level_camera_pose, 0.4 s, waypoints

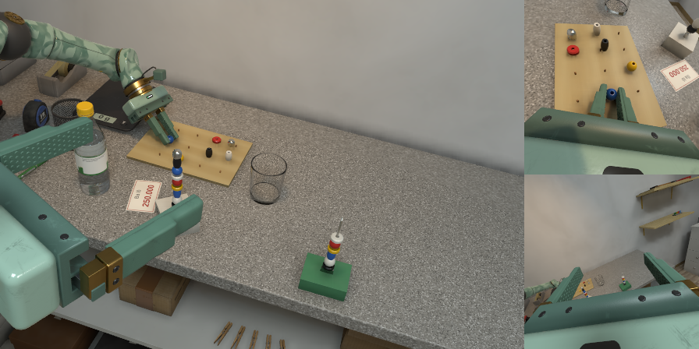R -72 252 290, 63 7 77, 77 3 -63, 110. L -148 775 1034, 60 64 -48, -62 0 -78, 18. Base. Camera 1699, 7 64 76, 99 -11 0
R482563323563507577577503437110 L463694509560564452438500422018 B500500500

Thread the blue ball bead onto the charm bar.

L464686507560564453439500421012
